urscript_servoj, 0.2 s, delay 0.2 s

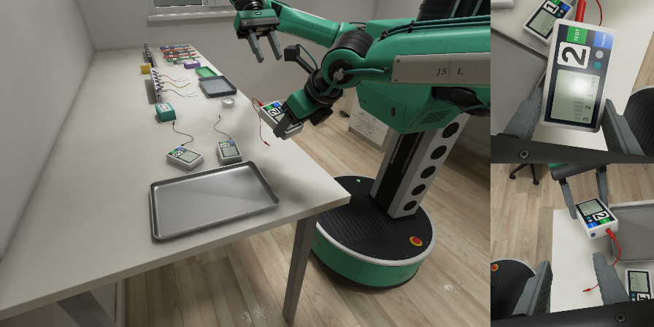R joints 107 31 -84 92 -45 67 -42, 554 26 272, -17 72 -68, 97 23 0, 45. L joints -46 125 52 114 127 -49 -23, 556 198 152, 20 -53 -82, -91 -41 4, 59. Torso joints 417. Camera 776 681 430, -18 -78 -59, -97 24 -2
servoj([1.8615, 0.5353, -1.4616, 1.6023, -0.7780, 1.1686, -0.7339]) # right
rq_move(152) # right
servoj([-0.8032, 2.1800, 0.9059, 1.9824, 2.2089, -0.8583, -0.4060]) # left
rq_move(117) # left
set_torso([0.417])

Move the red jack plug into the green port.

servoj([1.8616, 0.5361, -1.4614, 1.6034, -0.7779, 1.1682, -0.7336]) # right
servoj([-0.8129, 2.3344, 0.8283, 1.8268, 2.1477, -0.8985, -0.1899]) # left
rq_move(140) # left
